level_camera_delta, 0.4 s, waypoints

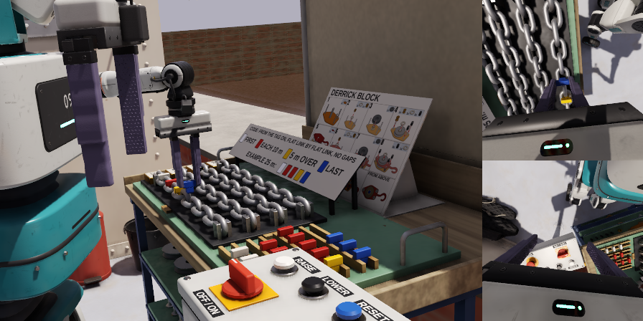R -143 126 572, 0 100 0, 7 0 100, 128. L -156 350 1269, 0 100 0, -91 0 -41, 33. Base. Camera 454, -2 24 97, 100 8 0

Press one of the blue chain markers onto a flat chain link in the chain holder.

R499500499 L500532499499499499468 B500500500
